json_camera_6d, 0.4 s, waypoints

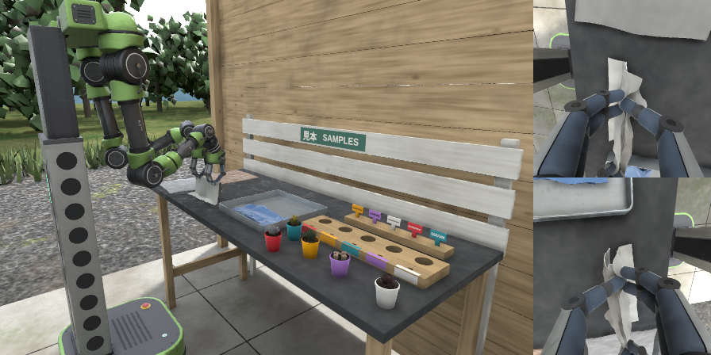R -240 21 1593, -9 98 18, -80 4 -60, 0, tips 0 -5 141, 12 6 144, -12 7 144. L -335 -11 1719, -9 98 18, 80 -4 60, 0, tips 0 6 142, 12 -5 144, -12 -5 144. Base. Camera 1320, -1 -97 -25
{"right": {"position": [-0.240, 0.021, 1.593], "rotation": [0.596, 0.195, -0.779, -0.798, 0.038, -0.601], "gripper": 0.000, "thumb": [0.000, -0.005, 0.141], "index": [0.012, 0.006, 0.144], "middle": [-0.012, 0.007, 0.144]}, "left": {"position": [-0.335, -0.011, 1.719], "rotation": [-0.590, -0.195, 0.783, 0.803, -0.039, 0.595], "gripper": 0.000, "thumb": [0.000, 0.006, 0.142], "index": [0.012, -0.005, 0.144], "middle": [-0.012, -0.005, 0.144]}, "base": [0.000, 0.000, 0.000]}

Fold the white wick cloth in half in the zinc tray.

{"right": {"position": [-0.215, 0.035, 1.617], "rotation": [0.595, 0.195, -0.780, -0.787, -0.057, -0.615], "gripper": 0.000, "thumb": [0.000, 0.015, 0.129], "index": [0.012, -0.011, 0.135], "middle": [-0.012, -0.011, 0.135]}, "left": {"position": [-0.310, 0.003, 1.743], "rotation": [-0.589, -0.195, 0.784, 0.791, 0.057, 0.609], "gripper": 0.000, "thumb": [0.000, -0.015, 0.129], "index": [0.012, 0.011, 0.135], "middle": [-0.012, 0.011, 0.135]}, "base": [0.000, 0.000, 0.000]}
